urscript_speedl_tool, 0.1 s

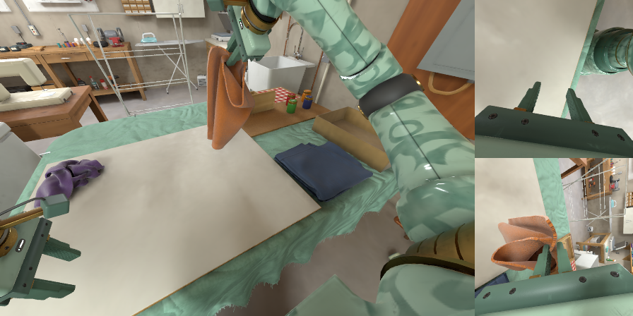R -18 87 488, -43 64 64, -30 -77 56, 13. L -306 348 81, 12 99 6, 47 -1 -88, 51. Base. Head -28 42. Camera 1299, 0 67 74, 100 0 0

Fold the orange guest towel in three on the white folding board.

speedl(in_tool([0.040, 0.010, 0.065, -0.04, -0.03, -0.04]), a=5) # right
rq_move(238) # right
speedl(in_tool([0.000, 0.000, 0.000, 0.00, 0.00, 0.00]), a=5) # left
rq_move(138) # left
set_base([0.000, 0.000, 0.00])
set_head([0.00, 0.00])
